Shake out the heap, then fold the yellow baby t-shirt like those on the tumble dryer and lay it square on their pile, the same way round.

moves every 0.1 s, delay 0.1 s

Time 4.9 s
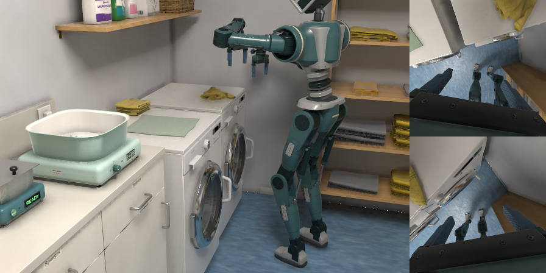C519 R588642974499600500573501569110e654615951 L546609885500600500572500569110e522563814

hold
B503499505
B513497518
B525494535
B537492551
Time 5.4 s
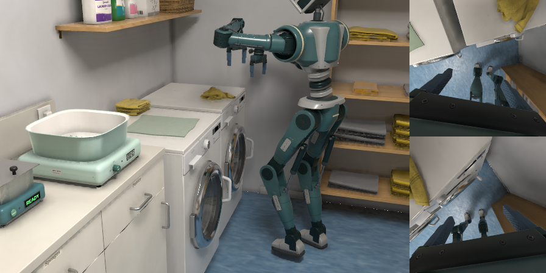C519 R582642975499600500571501571110e652615952 L544608884500600501570500571110e522563813

B545491563
B549491569
B549491570
B545491564
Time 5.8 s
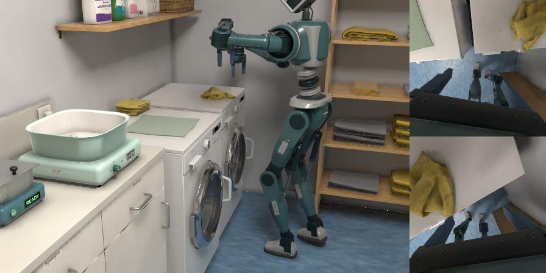C519 R549642976499600500557501582110e624615966 L528608880500600500556500583110e519563806

B537492553
B526494537
B514497521
hold
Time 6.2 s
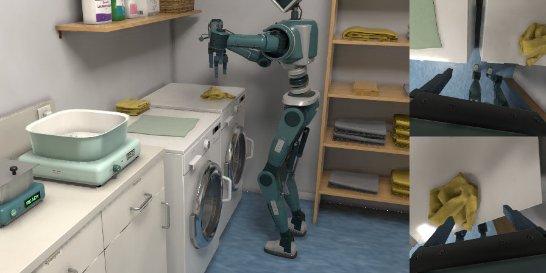C519 R523643973500600500544500590110e594615974 L515609875500600500544500590110e518563799

hold
hold
hold
hold
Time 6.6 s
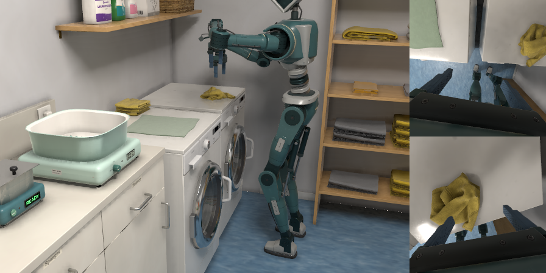C519 R523642973499600500544501590110e594615974 L516608875500600500544500590110e518563799

hold
hold
L491504499500500502500
L480508498500501504500
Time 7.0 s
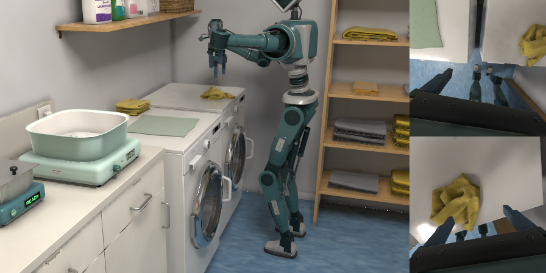C519 R523642973499600500544501590110e594615974 L516609875500600500544500590110e518563799

L467513496501501507500
L458515495501501509500
L454517494501502510500
L454518494500502510500
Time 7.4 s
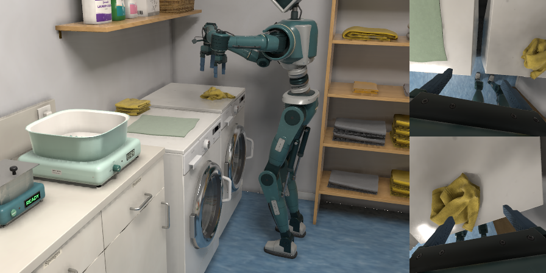C519 R523642973499600500544501590110e594615974 L501614873490599501545503589110e518566798

L453517494500502510500
L453517495501502510500e500504500
L453517495501502510500
L453517495501502510500
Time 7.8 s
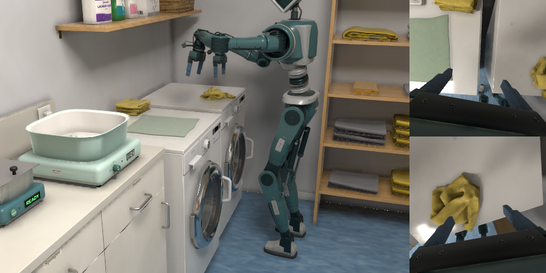C519 R523642973499600500544501590110e594615974 L482621871477597503547509588110e518569797

L453517495501502510500
L453517495501502511500
L453517495501501511500
L453517495501501510500
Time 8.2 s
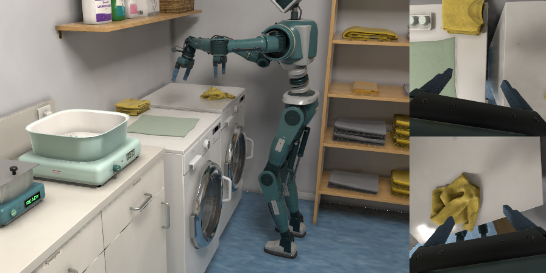C519 R523642973499600500544501590110e594615974 L463629869463593504548515587110e518572799

L453516495501502510500e496507511
L453516495501502511500e496506512
L454516495501502511500
L454517495501502510500
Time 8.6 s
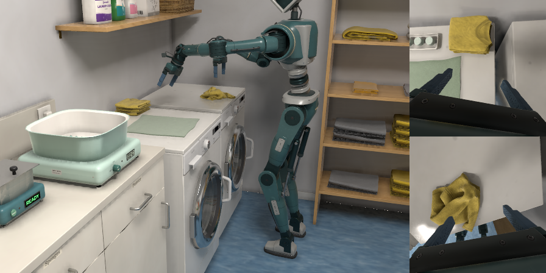C519 R523642973499600500544501590110e594615974 L443636867451587506547520586110e516575803

L454516496501502510500
L454515496501502510500
L463512497501501509500
L473509497501501507500
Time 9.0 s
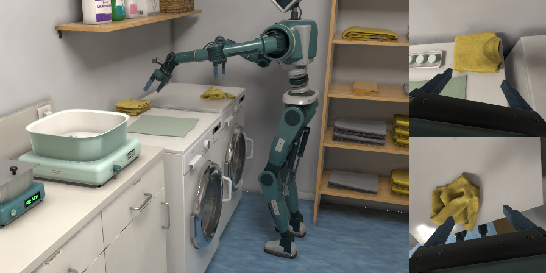C519 R523642973499600500544501590110e594615974 L425642865440580509546526585110e515581811

L486504499
L495501500
hold
hold
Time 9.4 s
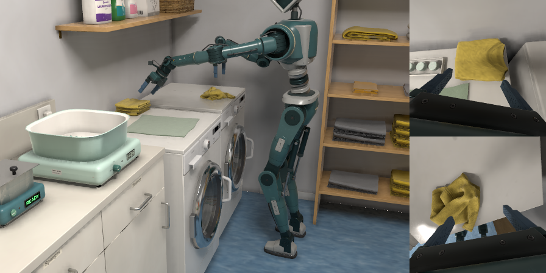C519 R523642973499600500544501590110e594615974 L420644864437577510546527585110e514584816

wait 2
R502502498500501500500 L508498501502503501500
R504504495500503500495e504501502 L518497503504506501493
R506506491500505500500e507501505 L531495503507509502500
R507507489500507500492e508501506 L539493505509512502493
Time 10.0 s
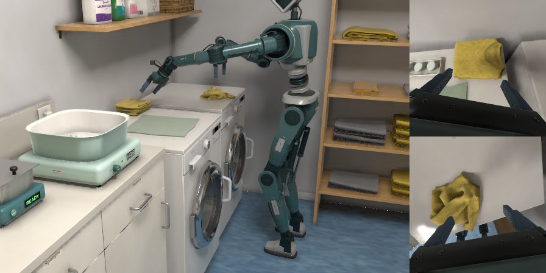C519 R524643972500600500546501589109e595616974 L423643865436576514549525584106e515583811

R508509489500507500500e509503506 L543493505510513502500
R508508488500507500497e508502506 L544493507510514502496
R509509488500507500500e508501507 L546493507510514502500
R509509488500507500497e508500507 L545492506510514502496
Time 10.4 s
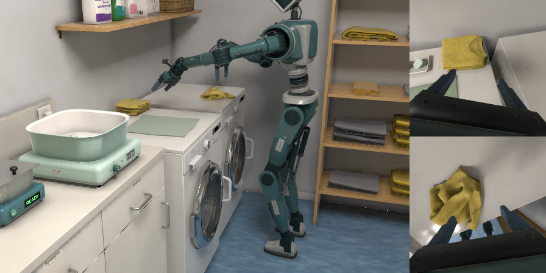C519 R527647967499600500556500583098e599617978 L442640867439570538564515575095e524582788

R508509489500507500500e507500506 L545493506510514502500
R508509488500507500496e506499506 L546493506510514502495
R508509488500507500500e506499506 L546493506510514502500
R509509488499508500497e506498506 L546492505510514503496
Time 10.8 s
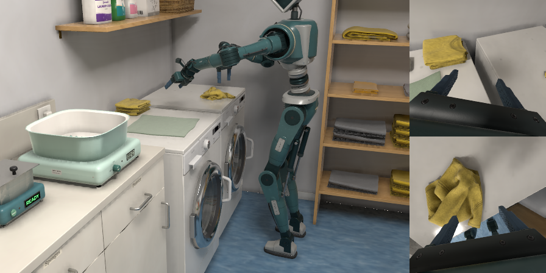C519 R530650962499600500563500578091e601617980 L459637869445562556576509565086e530581779

R508509488499508500500e505498506 L546492505511514503500
R508508489500507499497e504497506 L544493505510514502495
R506506492500505500500e503497505 L533495504507511501500
R504504495500503500500e502498503 L521496504505507501500
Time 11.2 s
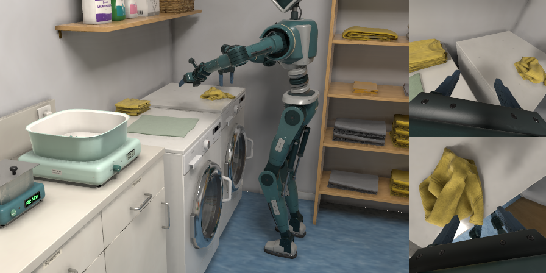C519 R534654957500600500572500570085e604615983 L479633871457550575588503548077e540577769

R503503497500502500500e501499502 L515498504504505500500
R502502496500502500500e501499502 L514498503503504500500e501492498
R502502496500502500500e501499501 L514498502503504501500e503496497
R502502497500502500500e501498500 L514498502503504501500e507504495
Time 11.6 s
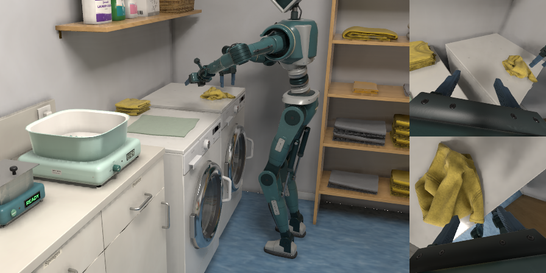C519 R535655956500600500574500567085e604615983 L485632872462546580591501542077e541575768

R502503497500502500497e501500501 L515499501503505500496
R503503496500502500500e502501500 L517497502503506500500e513513492
R504504495500503500500 L519495502504508501500
R504504495500503500500 L523495502505509501500
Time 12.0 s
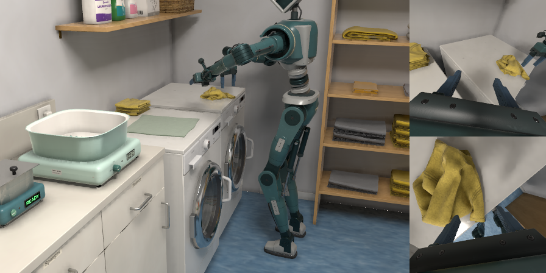C519 R536656954500600500576500565082e605615984 L491631873465543583592501539073e543577766

R503504495500503500496 L526493503506509502496
R504504495500503500500 L527492503507509503500
R504504494500504500500 L526493503506508502500
R504504494500504500500 L523494503506508502500
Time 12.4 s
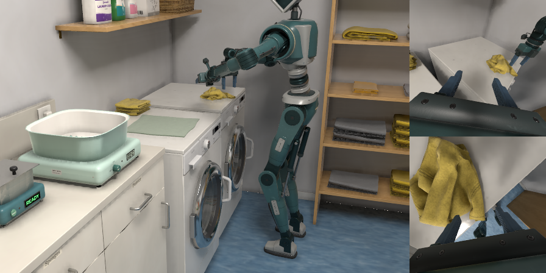C519 R538658952500600500579500561078e606617983 L501629873474536590596500528069e550581762

R503504494500503500500 L522495504505508502500
R504504495500503500500 L523496503505507501497
R504504495500504500500 L523496503505507501500
R503504496 L520497501504506501500
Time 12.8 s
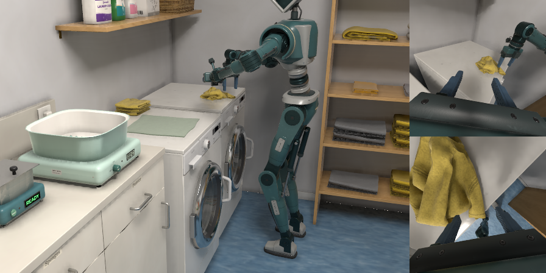C519 R539660950500600500582500558078e607618982 L509627874481530594598500519066e552583761

R501502497 L510498500
hold
hold
hold
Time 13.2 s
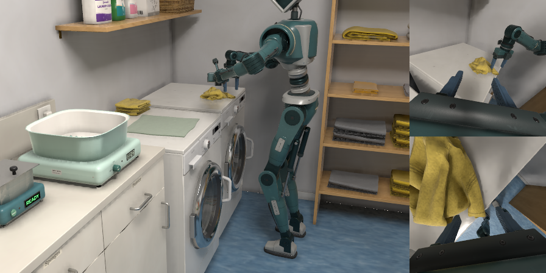C519 R540661948500600500583500555078e607619981 L514627874486526595599500515066e555585759

R501506498499501500492
R502512497499501499485
R502515496
R501514496
R501509497
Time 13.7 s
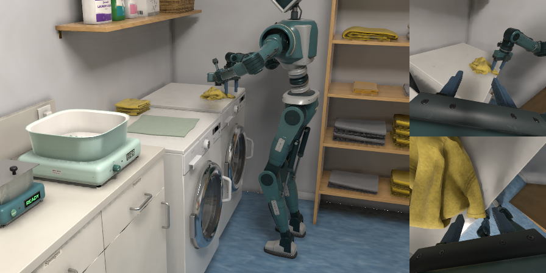C519 R540665947501600500584500555063e608621980 L514627874486526595599500515066e555585759

hold
hold
hold
R500501501
R500503501
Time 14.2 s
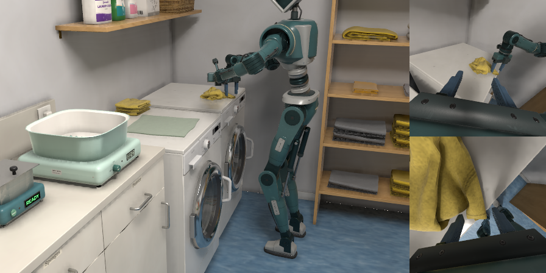C519 R541667947500600500584500555063e608622980 L514627874486526595599500515066e555585759

R500505500
R500505500
R500506500
R500506500
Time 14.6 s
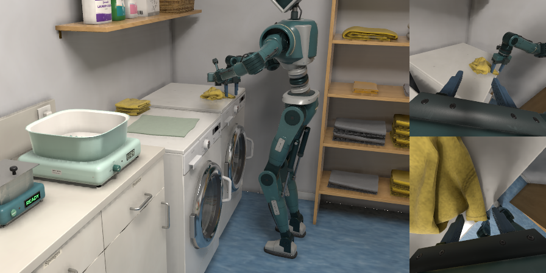C519 R541669947501600500584500555063e608622979 L514627874486526595599500515066e555585759

R500506500
R500506500
R500506500
R500506500
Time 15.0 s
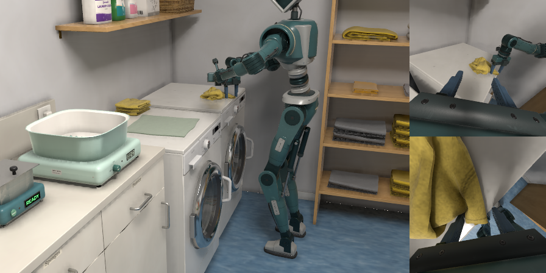C519 R541672947500600500584500555063e609623979 L514627874486526595599500515066e555585759

R500506500
R500500500
hold
hold
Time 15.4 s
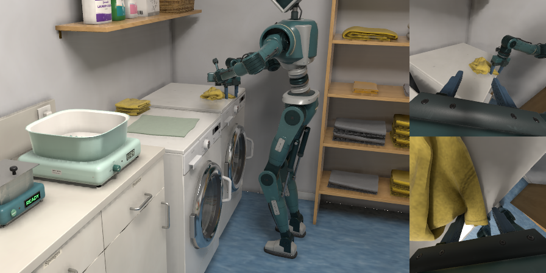C519 R541672947500600500584500555063e609623979 L514627874486526595599500515066e555585759

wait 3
R500500500500500500460
R500500500500500500460
R500499500500500500460
R500499500500500500460
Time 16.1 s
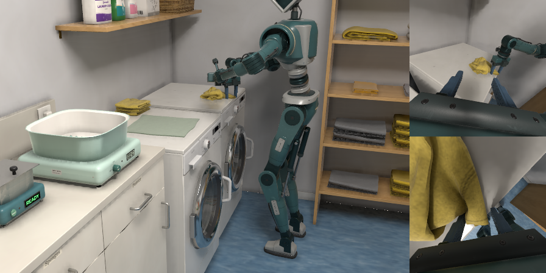C519 R541672947500600500584500555053e609623979 L514627874486526595599500515066e555585759

R500499500500500500490
R500500500500500500490
R500500500500500500490
R500500500500500500490
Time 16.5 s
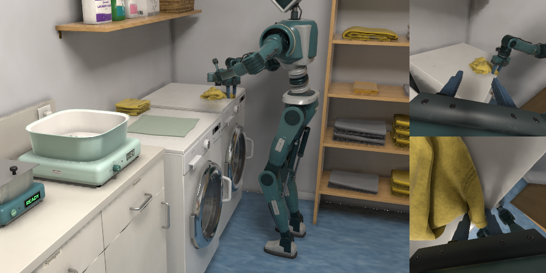C519 R541672947500600500584500555031e609623979 L514627874486526595599500515066e555585759

R500500500500500500490
R500500500500500500490
R500500500500500500493
R500500500500500500494
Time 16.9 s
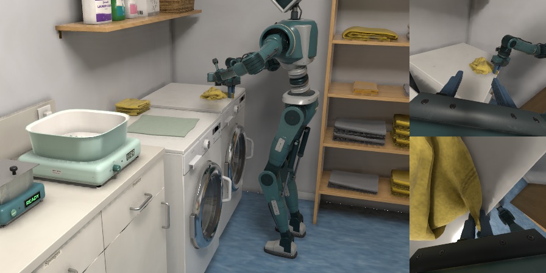C519 R541672947500600500584500555011e609623979 L514627874486526595599500515066e555585759

hold
hold
R499494501501499501500
R497484503503498502490
R493469506505496504500
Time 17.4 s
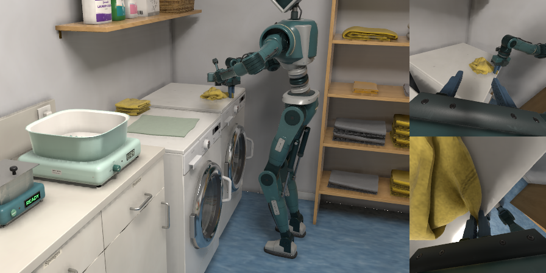C519 R540670947499600501583500556005e609622979 L514627874486526595599500515066e555585759

R490457508507494505500
R489449509508493506500e486478511
R488448509509493507500e484466517
R489450507509493508500e484456521
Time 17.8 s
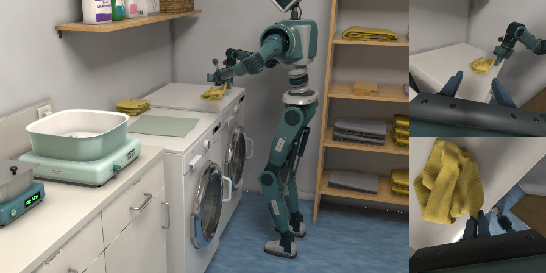C519 R537655950493599509579500561005e605617982 L514627874486526595599500515066e555585759

R489449505508492509500e487454521
R489450503508491511500e491460516
R488450503508491512500e494462513
R489451502508491513500e495467509
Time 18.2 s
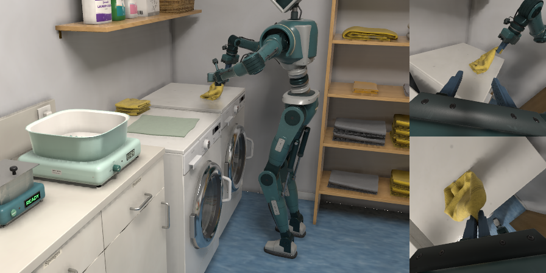C519 R532633952477595520572502570005e599599990 L514627874486526595599500515066e555585759

R489450502508491513500e496473506
R489449501508491513500e497476505
R488448501508492514500
R489450501508492513500
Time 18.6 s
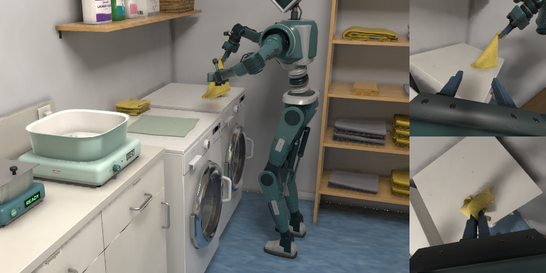C519 R527612953457587526561506579005e598587993 L514627874486526595599500515066e555585759

R488448501509491514500
R489449500509491513500
R489449500508491513500
R489449500508491513500e503478504
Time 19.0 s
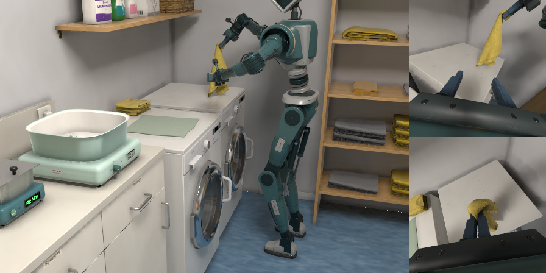C519 R523590953439573530550506586005e597578994 L514627874486526595599500515066e555585759

R489448500508491514500
R489448500509491514500
R489447499509491514500
R491454499507492512500
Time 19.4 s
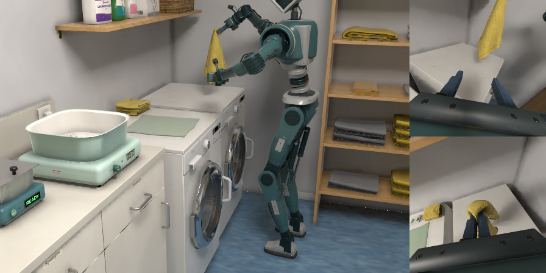C519 R519569953422556529537504593005e598569995 L514627874486526595599500515066e555585759

R493464499505494509500
R496479500503496505500
R498491499502498503500
hold
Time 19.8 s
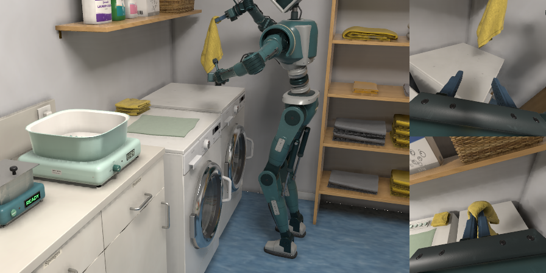C519 R516553953414543526529500596005e598565995 L514627874486526595599500515066e555585759

hold
hold
hold
hold
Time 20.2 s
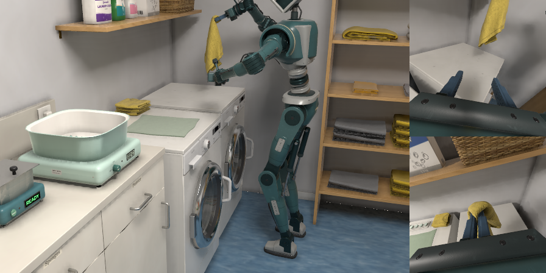C519 R516553953413542526529500596005e598565995 L514627874486526595599500515066e555585759

hold
hold
hold
hold
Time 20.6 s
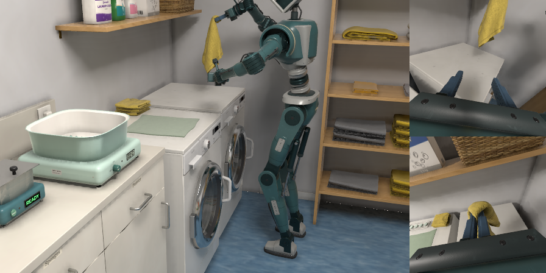C519 R516553953413542526529500596005e598565995 L514627874486526595599500515066e555585759

hold
hold
hold
hold
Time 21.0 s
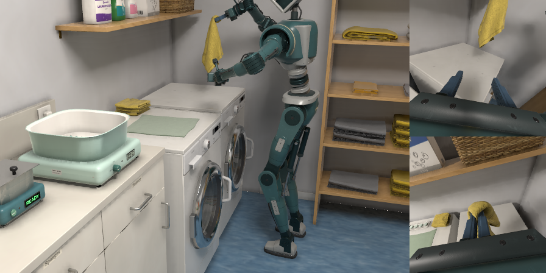C519 R516553953413542526529500596005e598565995 L514627874486526595599500515066e555585759

hold
hold
hold
hold
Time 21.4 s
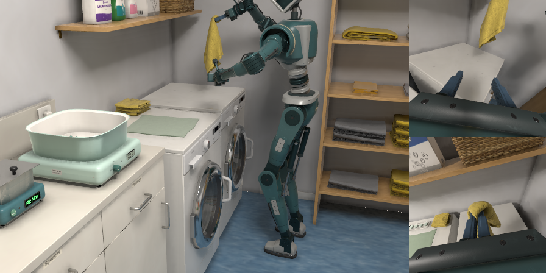C519 R516553953413542526529500596005e598565995 L514627874486526595599500515066e555585759

hold
hold
hold
hold
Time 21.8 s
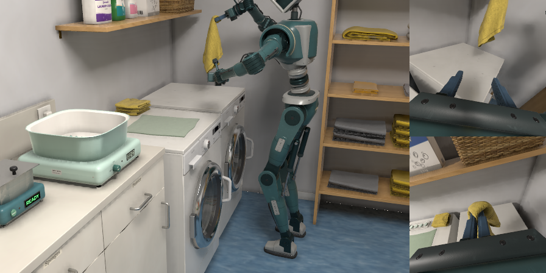C519 R516553953413542526529500596005e598565995 L514627874486526595599500515066e555585759

hold
hold
hold
hold
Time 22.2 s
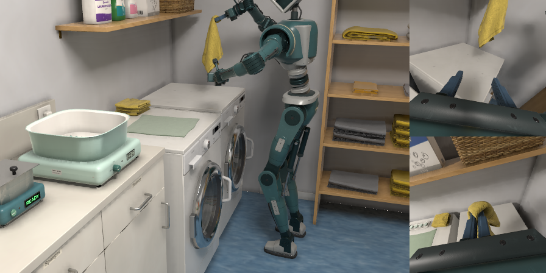C519 R516553953413542526529500596005e598565995 L514627874486526595599500515066e555585759

hold
hold
hold
hold
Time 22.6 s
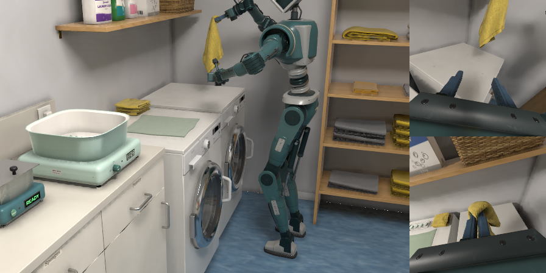C519 R516553953413542526529500596005e598565995 L514627874486526595599500515066e555585759

hold
hold
hold
hold
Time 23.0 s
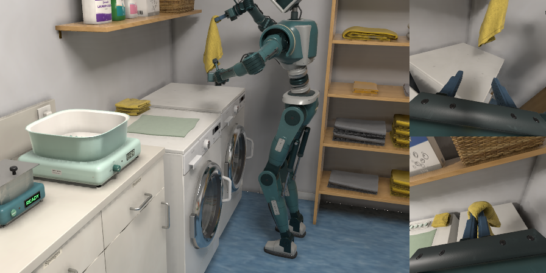C519 R516553953413542526529500596005e598565995 L514627874486526595599500515066e555585759

L499501508501499500500
L498503517503497501500
L496504529505495501500e495538514
L495505536506494501500e491542521
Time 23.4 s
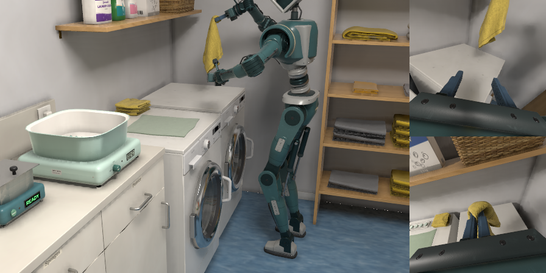C519 R516553953413542526529500596005e598565995 L514627877484524596599501516066e554589761

L495504541507494502500e487540526
L495505542506494502500
L495506541506494502500
L495506541507494502500
